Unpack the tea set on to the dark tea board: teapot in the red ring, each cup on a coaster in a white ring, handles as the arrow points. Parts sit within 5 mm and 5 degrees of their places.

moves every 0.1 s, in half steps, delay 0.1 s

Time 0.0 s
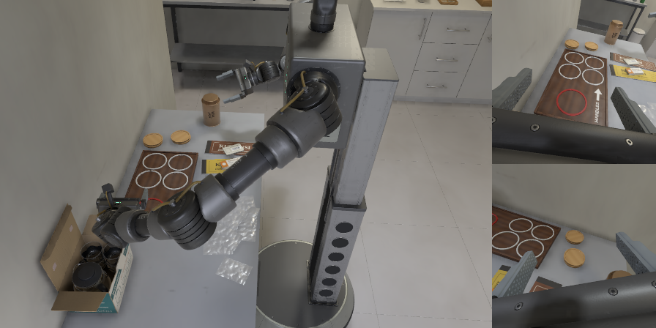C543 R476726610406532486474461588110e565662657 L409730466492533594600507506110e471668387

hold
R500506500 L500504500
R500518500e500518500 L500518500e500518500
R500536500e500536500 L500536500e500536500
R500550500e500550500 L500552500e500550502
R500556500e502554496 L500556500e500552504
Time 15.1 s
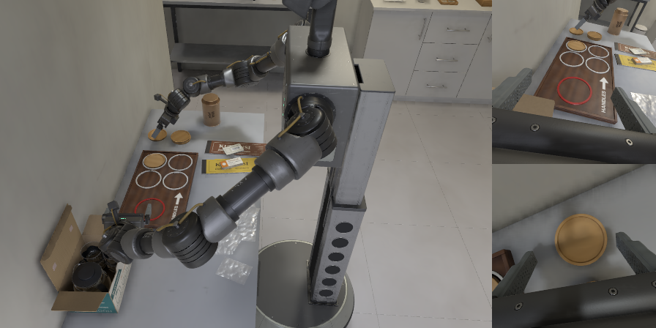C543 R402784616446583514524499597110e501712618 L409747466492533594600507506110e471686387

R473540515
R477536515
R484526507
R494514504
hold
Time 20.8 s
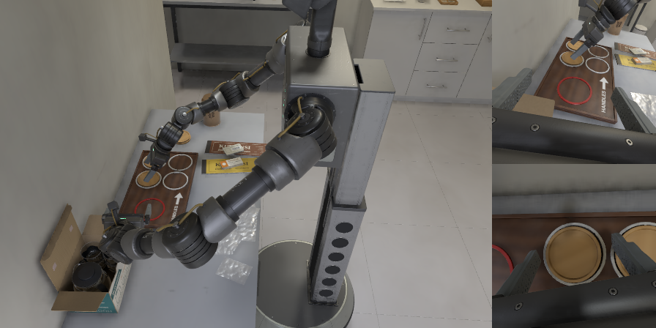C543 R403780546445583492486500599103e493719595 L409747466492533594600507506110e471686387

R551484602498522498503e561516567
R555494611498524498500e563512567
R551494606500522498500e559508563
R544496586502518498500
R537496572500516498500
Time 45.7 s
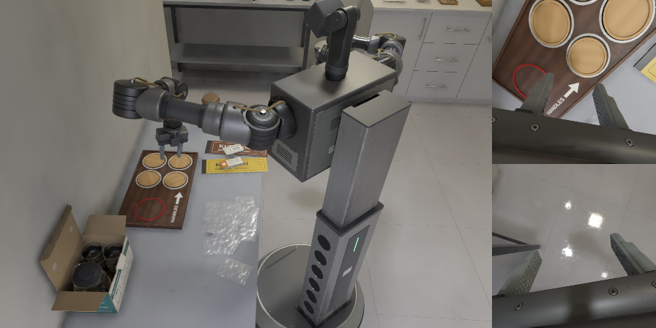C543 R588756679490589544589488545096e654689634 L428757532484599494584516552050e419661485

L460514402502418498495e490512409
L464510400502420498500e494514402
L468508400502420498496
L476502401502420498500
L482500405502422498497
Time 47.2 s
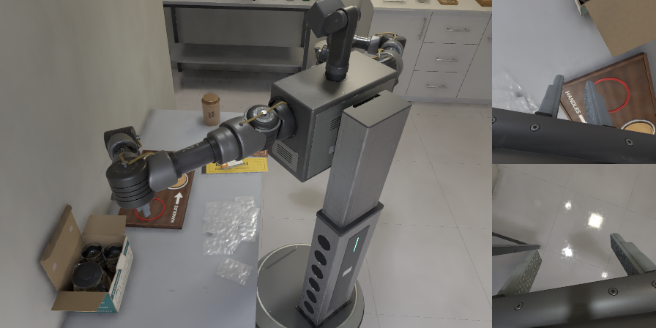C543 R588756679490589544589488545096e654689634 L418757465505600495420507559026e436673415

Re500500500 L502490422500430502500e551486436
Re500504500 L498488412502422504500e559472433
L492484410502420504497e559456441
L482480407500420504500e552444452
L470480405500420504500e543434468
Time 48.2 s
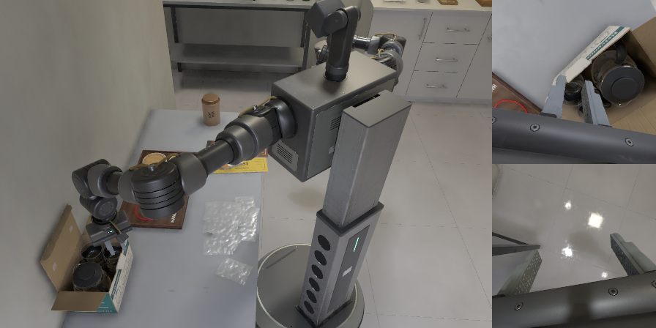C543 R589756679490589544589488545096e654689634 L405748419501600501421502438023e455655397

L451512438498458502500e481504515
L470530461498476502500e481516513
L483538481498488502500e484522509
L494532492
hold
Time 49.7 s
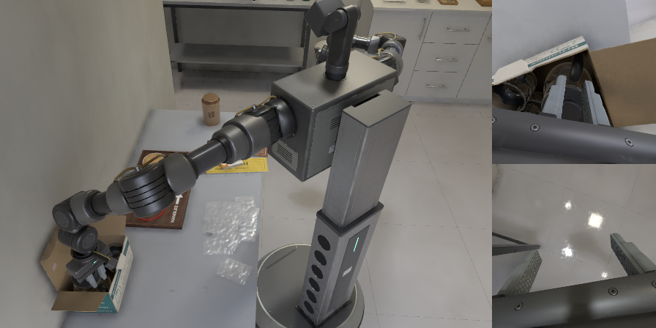C543 R588757679490589544589488545096e654689634 L395766406500600500441500419023e447663403

L502542500
L500530500
L500516500
hold
hold
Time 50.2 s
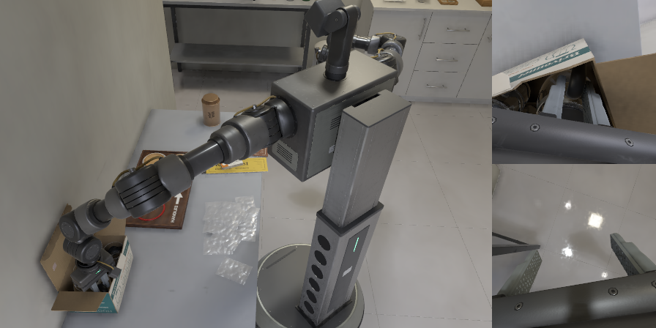C543 R588757679490589544589488545096e654689634 L395775406500600500441500419023e444666405

L500498500500500500477
hold
hold
hold
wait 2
L502476500
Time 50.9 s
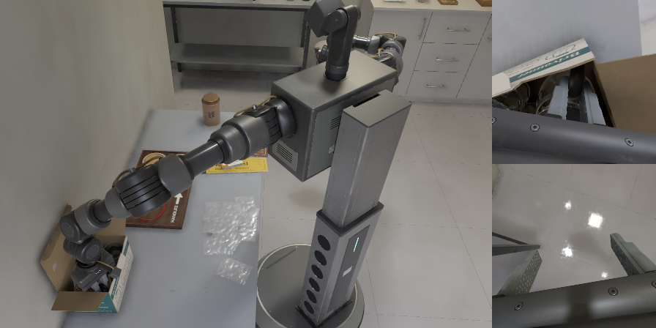C543 R588757679490589544589488545096e654689634 L395774406500600500441500419016e444665405

L502450500
L502424500
L502412500
L502406502
L504404504
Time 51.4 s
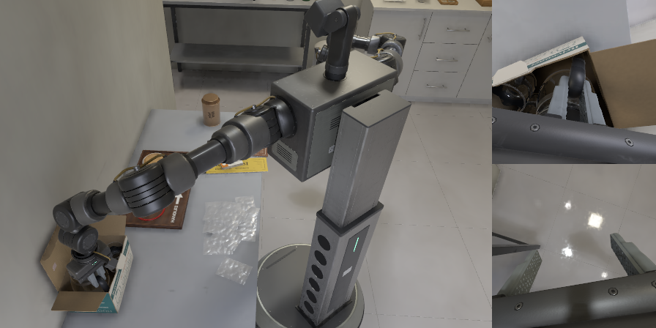C543 R588756679490589544589487545096e654689634 L395759406500600500441500419016e450658401

L512398511502504500500
L523394519502514500500e533434489
L542402540500540500500e538422492
L559414561500564500500e542416496
L565430575502578502500e540422500
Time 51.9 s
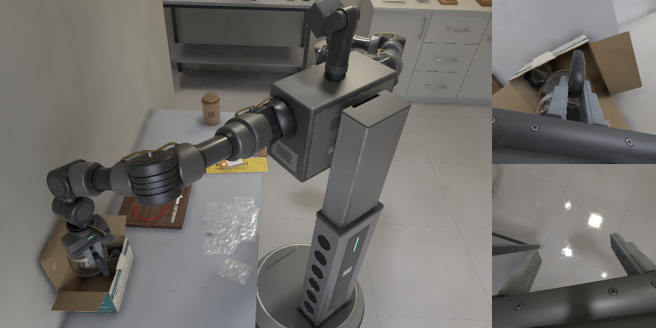C543 R588756678490589544589487545096e654689634 L401734412500600500427500432016e459642398

L560444579502582500500e534436504
L549458578502582500500
L535468578502582500500
L520478579502582500500
L510484581502582498500
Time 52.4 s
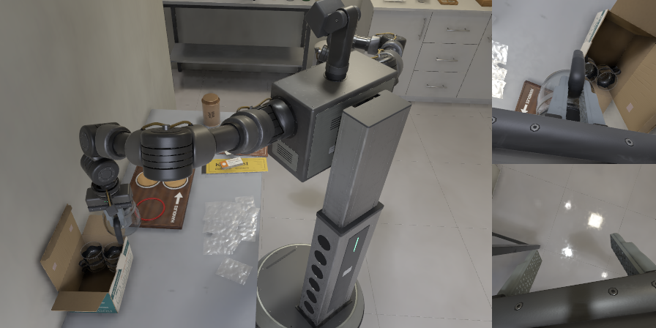C543 R588756679490589544589487545096e654689634 L414722432500600500400500497016e462631401

L500490580502582498500e466480541
L494496580502580500500e462480544
L495500572502570500500
L493502564502560500500
L491504564502560500500
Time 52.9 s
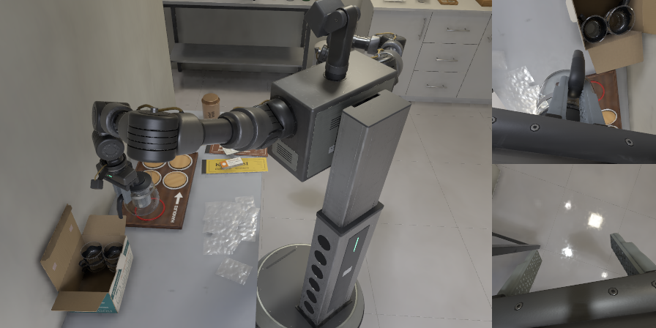C543 R588757679490589544589488545096e654689634 L413720451500600500421501561016e452629411

L489508570502564500500
L488512580502572500500
L488516588502578500500
L488520590502580500500
L490524588502580500500e455504574
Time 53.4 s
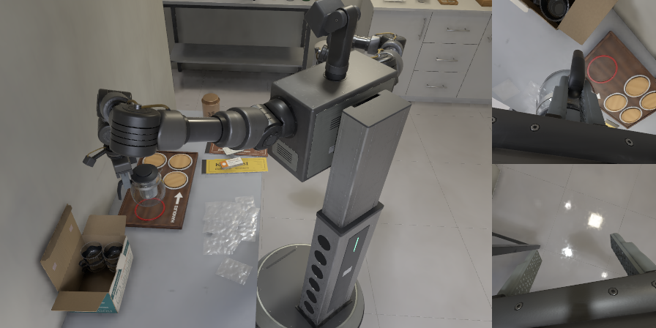C543 R588757679490589544589487545096e654689634 L410724471500600500472500596016e439634424

L494526586502582500500e462490580
L496528586502584500500
L498530584502582500500
L500534580502582498500
L503536574500582498500
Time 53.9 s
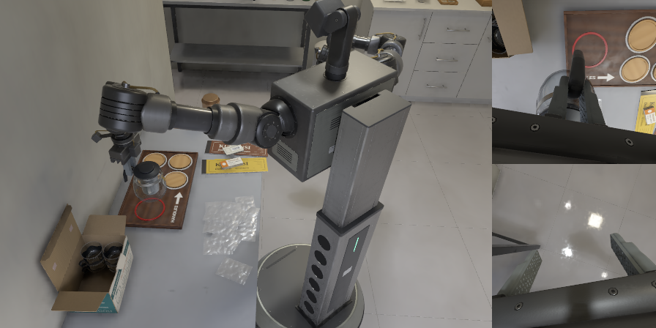C543 R588757679490589544589487545096e654689634 L408732492500600500543500590016e430631446

L507536568500582500500
L509538564502584500500
L513540559502584500500
L516548553500582500500
L516558543500578500500
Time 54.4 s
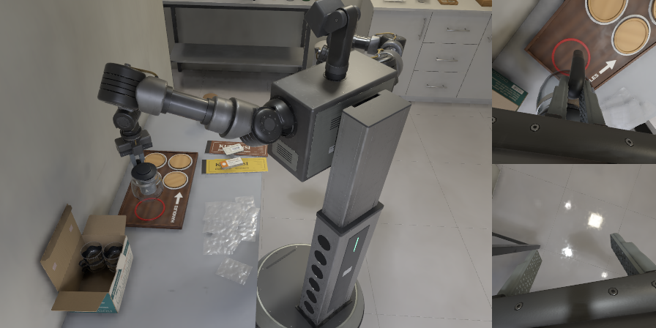C543 R588757679490589544589487545096e654689634 L410743509500600500593500538016e425632466

L515576533500566500500
L511586521500546500500
L506576510500526500500
L502554502
L500526500500502500500
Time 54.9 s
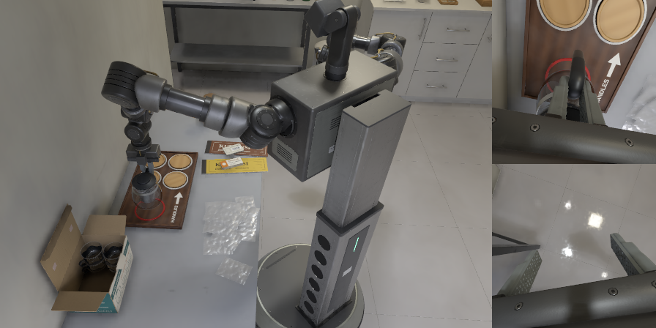C543 R588757679490589544589487545096e654689634 L412762516500600501600500494016e422643479

hold
L500496500
L502496498498500500500
hold
L500508498498500500500
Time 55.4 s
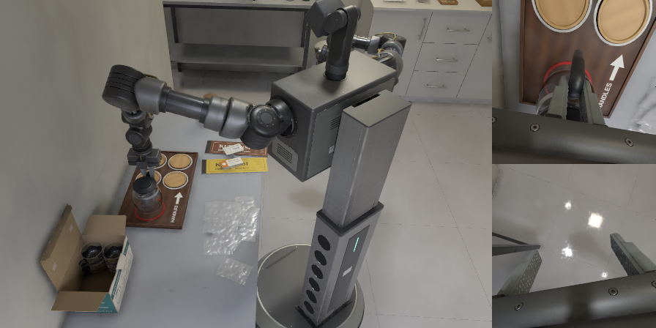C543 R588757679490589544589488545096e654689634 L412764516500600501600500494016e422644479

L500524498496500500500
L500534500
L500532500
L500524498500498502510
hold
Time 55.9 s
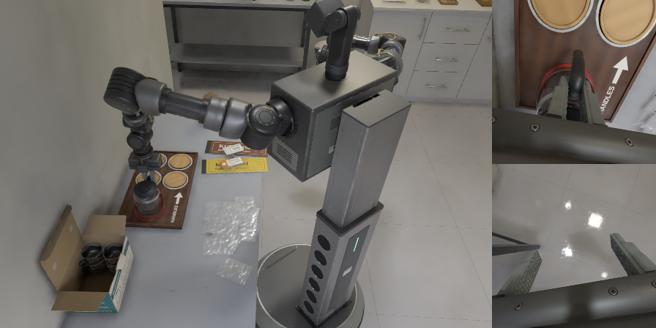C543 R588757679490589544589488545096e654689634 L412771516500600499600499494016e421649483

L502500500500500500500
L500500500
hold
hold
hold
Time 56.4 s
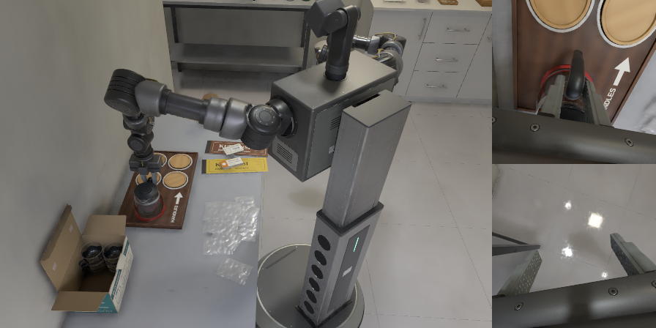C543 R588757679490589544589488545096e654689634 L412772515500600499600500495026e421649483

L500474500
L500448500500496500500
L502424498500482500500
L504418492500466500500
L505438486500446500500
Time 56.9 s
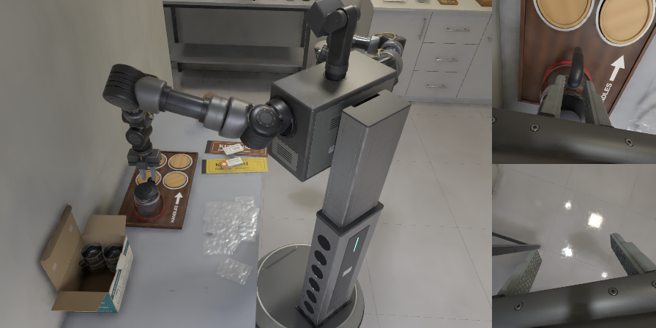C543 R588757679490589544589488545096e654689634 L412760515500600500600500503026e423640477

L505464482498428500497
L501486478498414500500
L497496478498410502500
L493498474500406502500e494520456
L491498472500406500500e494522454
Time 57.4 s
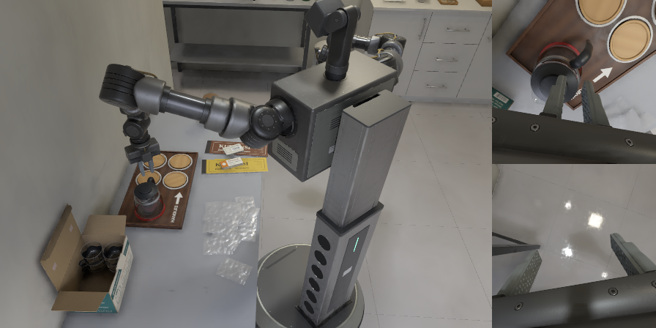C543 R588757679490589544589488545096e654689634 L413754510500600499576501565023e423639468

L487498467500404500500e496520454
L484498465500406502497e500512456
L480498461500408502500
L480496455500406500500
L478496451500406500500
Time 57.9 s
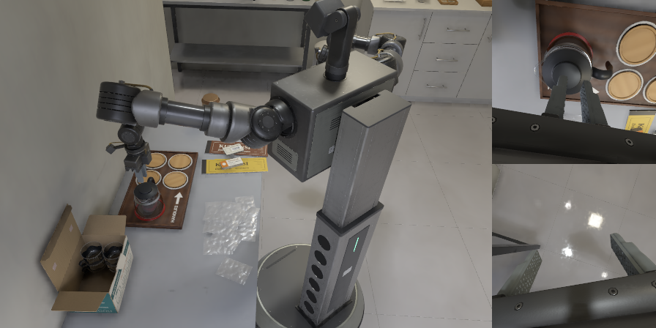C543 R588757679490589544589488545096e654689634 L409753501500600499502501600020e423644455

L478498447500406500500
L477498441498406502500
L477496441498408502497
L479496439500410500500
L481498437500414500500
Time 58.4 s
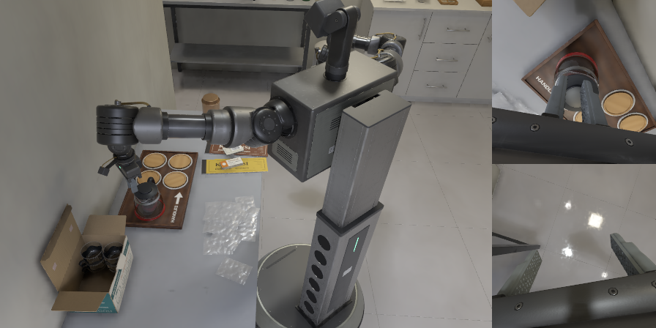C543 R588757679490589544589488545096e654689634 L404752487500600499428500569020e426650438

L485498441500422500500e517548437
L488498447498432502500e516542447
L492498464498452500500e512530464
L495498476498472500500e507522480
L497500484498482500500e505518486
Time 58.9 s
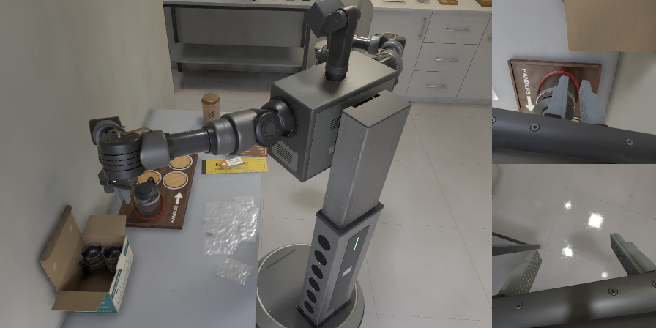C543 R588756679490589544589488545096e654689634 L400751474500600500402500518017e429660426

L497500486500484502500e507520486
L497500484500484502500e509528480
L499498484500484500500e507538482
Re500498500 L499498484500482500500e507528486
Re502498500 L499498484500482500500e504506490
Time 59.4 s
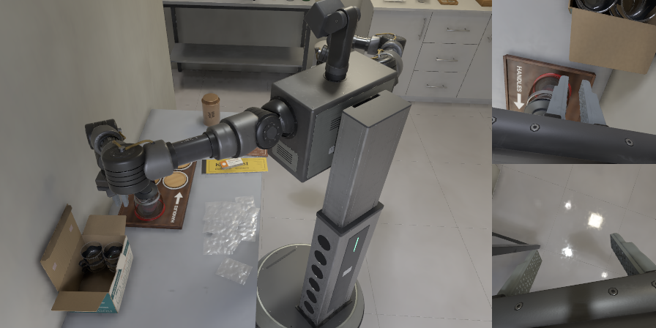C543 R588756679490589544589488545096e654689634 L400751470500600500400500503017e431667422

L497500486500484500500e504480494
L499498484500484500500e504464498
L494498464498466500500e508430498
L489496435500438500500
L482494405500418500500
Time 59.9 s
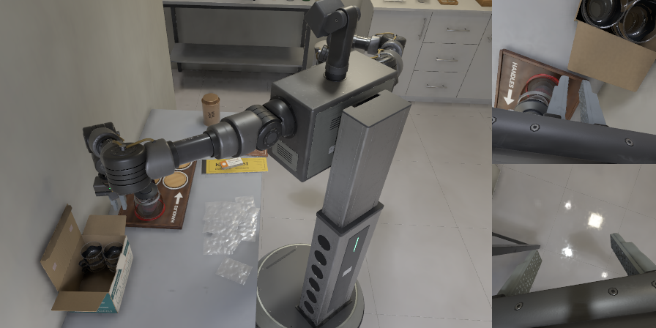C543 R588757679490589544589488545096e654689634 L399751464500600499402500480017e434655421

L475492387500410502500
L471492383500416502500
L469494386500428500500
L468494402500444500500
L475496429500464500500
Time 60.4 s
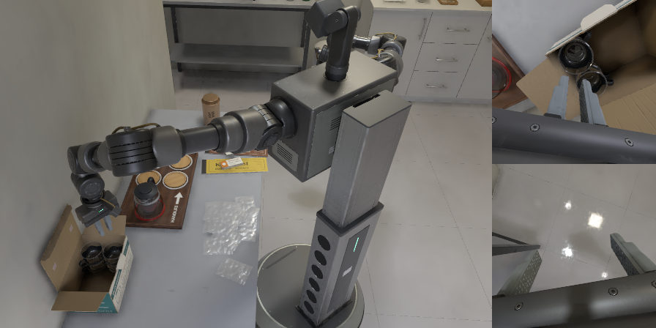C543 R588757679490589544589488545096e654689634 L392749436500600500439500421017e440645415

L484498457500480500500
L495498482498492500500
L500500496
hold
L500500500
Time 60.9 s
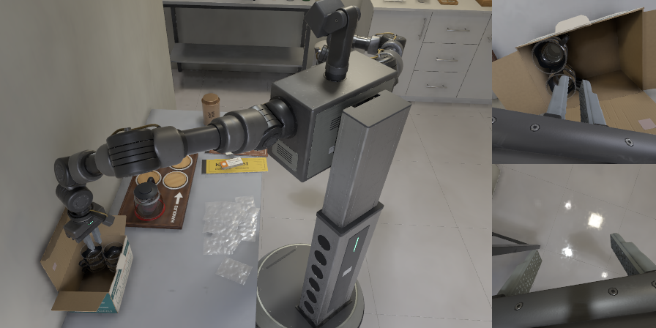C543 R588757679490589544589488545096e654689634 L390749428500600499450499413017e440645415

hold
R500502500
R500508500e500504500 Le502500500
R500514500e500512500 Le504502500
R500518500e500518500 Le506504500
R500522500e500524500 Le508508498
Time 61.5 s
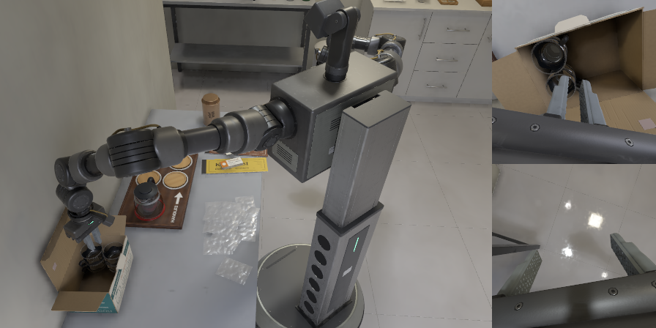C543 R588759679490589544589488545096e654691634 L390749428500600499450499414017e441646415

R500526500e500528500 L500498500e508510498
R502532500e500532500 Le510512498
R502536500e502536500 Le510512500
R500538500e500538500 Le510514500
R500542500e500540500 Le510514500
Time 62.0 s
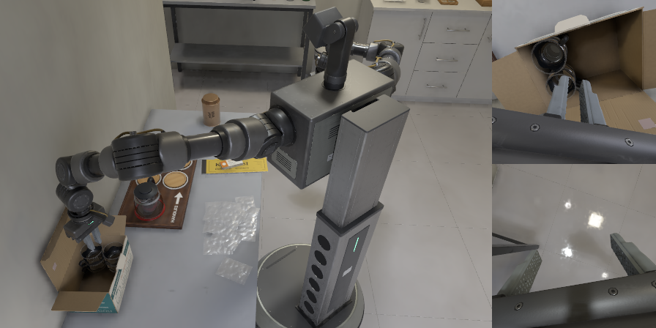C543 R588767679490589544589488545096e654700634 L390749428500600499450499414017e443649415

R500544500e500540500 Le510514502
R500546500e500544500 Le512516503
R500544500e500544500 L500498500e512516503
R500546500e500544500 Le512516505
R500546500e502546500 Le512518505
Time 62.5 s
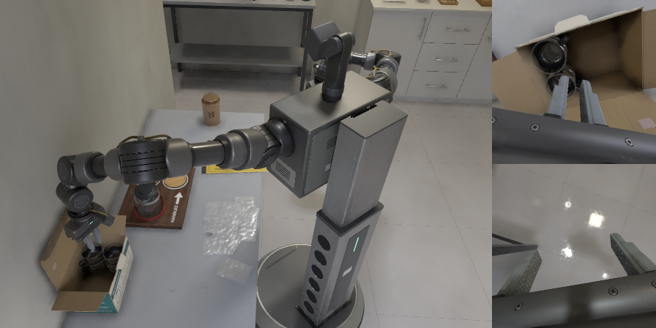C543 R588778679490589544589488545096e654711634 L390749428500600499450499414017e446653416

R500544500e500544500 Le512518507
R500542500e500544500 Le512518507
R500538500e500542500 Le510518506
R500536500e500540500 Le510518506
R500532500e500536500 L500500500e510516508
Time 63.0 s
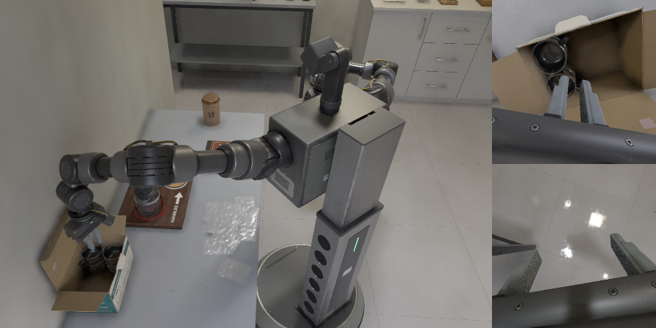C543 R588789679490589544589488545096e654722634 L390749428500600499450499414017e448658417

R500530500e500534500 Le510516508
R500524500e500526500 Le508512506
R502520500e500520500 L500502500e506510504
R502514500e500514500 Le504506504
R500510500
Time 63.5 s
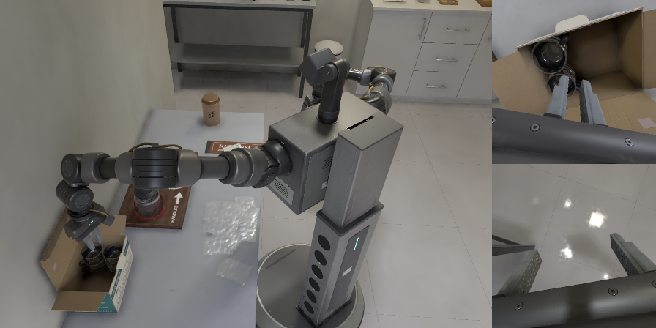C543 R588796679490589544589488545096e654728634 L390749428500600499450499414017e450661419

hold
R500502500
hold
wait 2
L502500496 B500500499
R504500498 L502500494500498500500 B500500497
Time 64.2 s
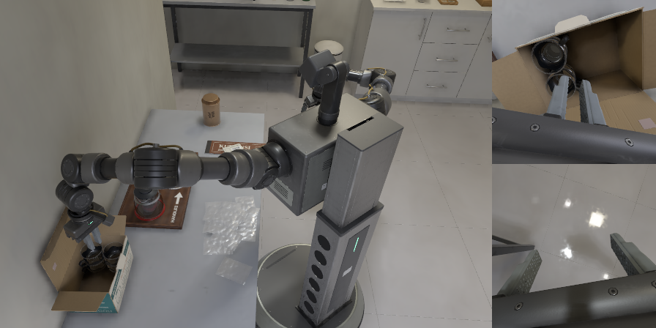C543 R589796679490589544589488545096e654729634 L390749428500600499450499414017e450661419

R510500498500502500500 L502500492 B500500493
R516500499 L504500490 B500500490
R518502499500502500500 L507500486500498500500 B500500487
R518502497500502500500 L509500476500496500500 B500500485
R516500497500504500500 L509500470500494500500 B500500482
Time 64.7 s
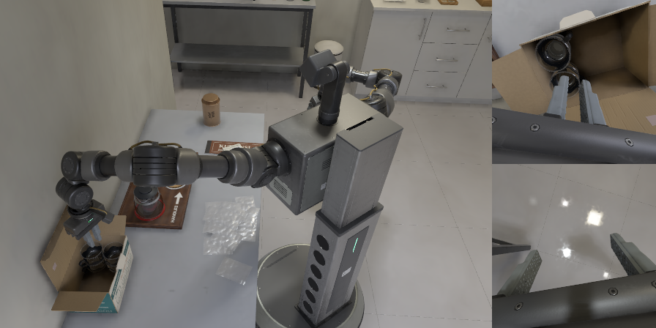C543 R599797678493589545591487540096e662728630 L389749432500600499448499414017e449661422

R516498499 L512500462500494500500 B500500480
R514500499500502500500 L514500457500494500500 B500500478
R512502499 L516500451500494500500 B500500478
R508500496 L518498447500492500500 B500500477
R504500498500502500500 L519500443500490500500 B500500477
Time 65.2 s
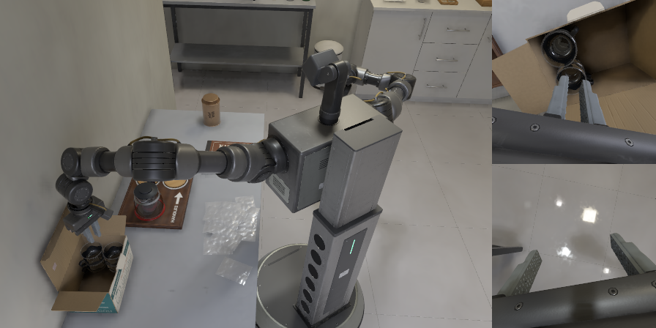C543 R616797675497589545594487531096e674727621 L387749435500600500447500415017e448661426

R504500498 L519500441500490500500 B500500477
L519500441498492500500 B500500477
R500500500 L521500441498492500500 B500500478
R496500502 L521500443500492500500 B500500480
R492500504500498500500 L519500445500490500500 B500500483
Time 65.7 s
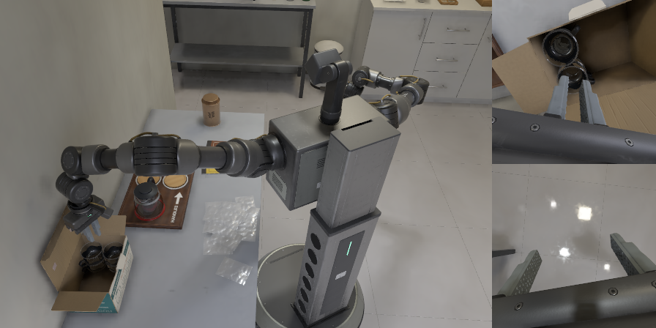C543 R631797671501589545597487523096e684727613 L388749435500600499447500415017e448661430

R490498504 L516500447500492500500 B500500484
R488500503500498500500 L514500453500492500500 B500500486
R488500503500498500500 L514500461500494500500 B500500490
R484500505500496500500 L512500464500494500500 B500500494
R482500507 L509500468 B500500496
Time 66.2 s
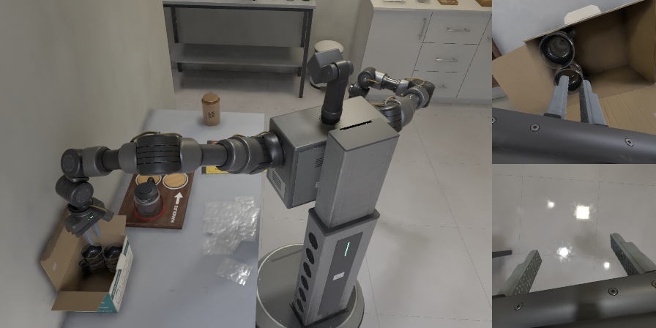C543 R635797669502589545597487521096e687728610 L389749432500600500448500414017e450661430

R482500507500498500500 L507500476500496500500
R486500505500498500500 L507500484
R488500503 L505500488
R494500502 L502500492
R496500502
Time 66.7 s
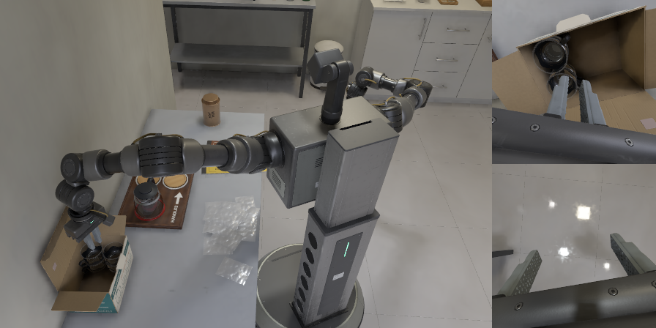C543 R632797670501589545597488522096e685729611 L390749428500600500450500414017e451661429

L500500498
hold
hold
hold
L502522504
L504548510
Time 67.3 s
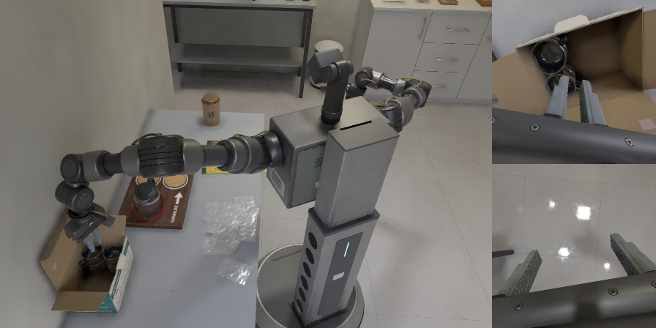C543 R632797670501589545597488522096e684729611 L390749428500600500450500414017e451662429

L505576514
L507588516
L507584514
L505572512
L504556506
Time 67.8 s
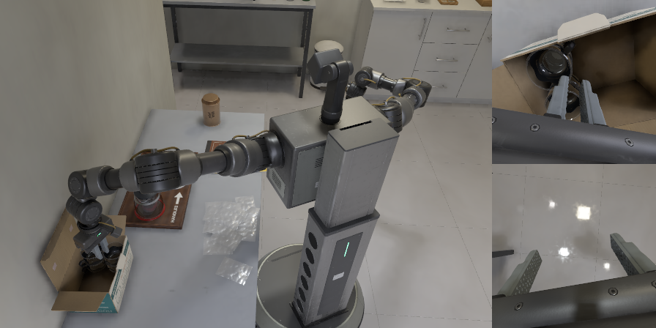C543 R632797670501589545597487522096e684729611 L391769431500600500450500414017e448673424

L502542504
L502524502
hold
hold
L500498500500500500483
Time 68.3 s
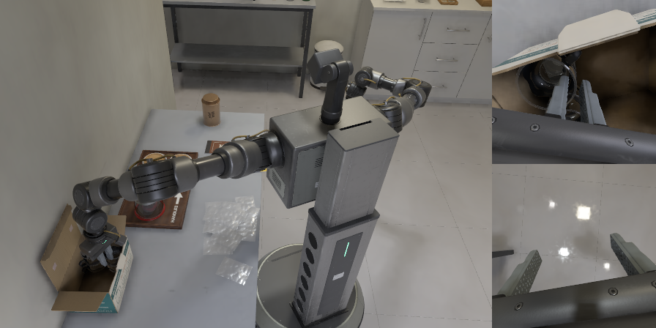C543 R632797670501589545597487522096e684729611 L392776432500600500450500414017e446676424

hold
hold
hold
hold
hold
L500474498
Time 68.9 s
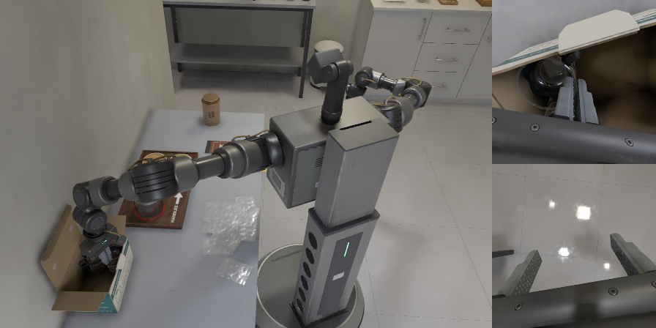C543 R632797670501589545597488522096e684729611 L392776432500600500450500414005e446676424

L498446496
L496412490
L494390490
L494378492502506500500
L496382502502516500500
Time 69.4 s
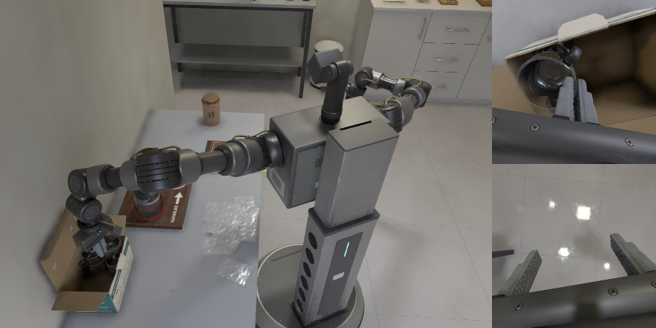C543 R632797670501589545597487522096e684729611 L391757431500600500449500414005e451664427

L503406522500538500500
L512438547500560500500
L521468567500578498500
L526486579500588498500
L530494587500590500500e515464527
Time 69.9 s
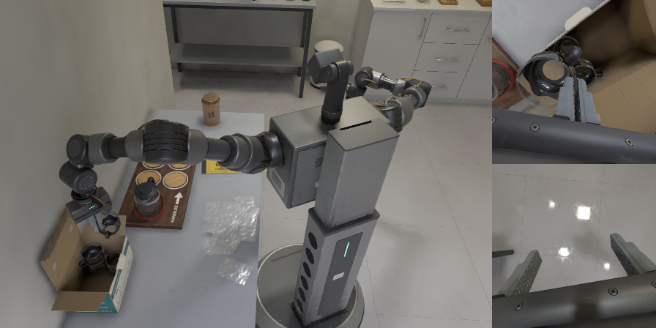C543 R632797670501589545597487522096e684729611 L393739441500600500416500446005e455651435

L536496592502592500500e515466527
L540496594502592500500e509476520
L540498598502592498500e496502500
L540500598500592500500e484520491
L538502598500592500500e478522497
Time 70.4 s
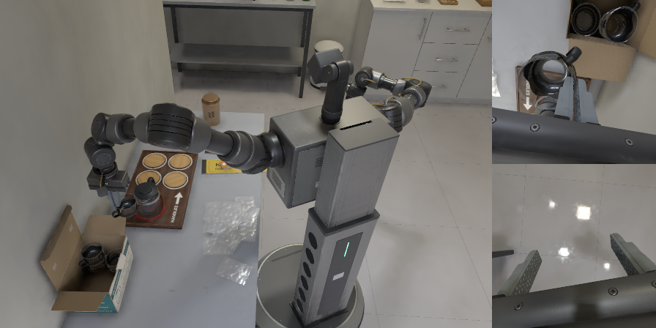C543 R632797670501589545597488522096e684729611 L402738465500600500403500525005e456648438

L538504598500592498500
L538504598502588498500
L534506588502578498500
L527504573502566500500
L521506565500560500500
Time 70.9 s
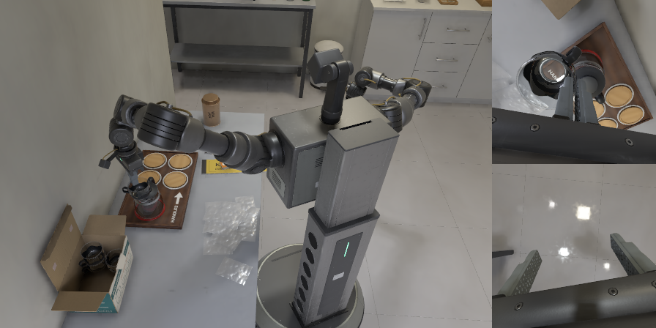C543 R632797670501589545597488522096e684729611 L411740489500600500447500585005e450647445

L519508567500562500500
L520514581500572498500
L520520595502582498500
L515528603502588500500
L507534608502592500500
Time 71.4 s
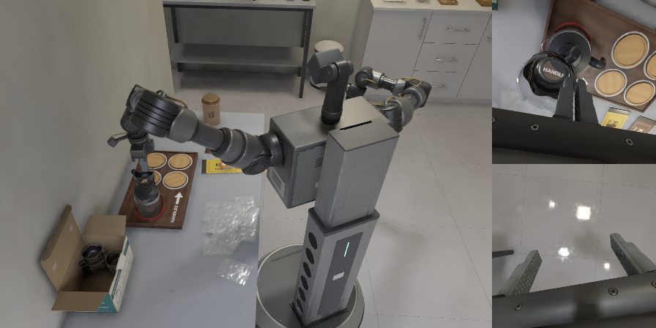C543 R632797670501589545597487522096e684729611 L415743509500600500508500600005e442647461

L497542610500592500500e465506613
L487550612500590500500e468512623
L479562607502584500500e471524621
L478570595502574500500
L481580569502554500500
